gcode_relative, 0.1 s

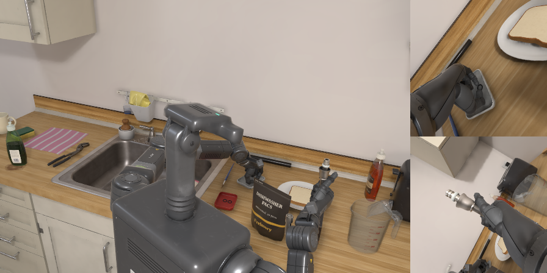R 518 -40 243, 55 80 26, 81 -58 7, 0, tips 64 97 78, 23 43 57, 5 43 52, -12 41 46, -28 38 49. L 667 282 1, 2 0 -100, -100 1 -2, 4, tips 18 -34 106, 18 -61 107, 7 -44 71, -10 -40 63, -21 -39 57. Base. Camera -418 -475 865, 64 62 -45, 70 -71 2

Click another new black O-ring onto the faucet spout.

T2 G91 G1 X0.5 Y0.0 Z0.6 A0.0 B0.0 C0.0 S3.1
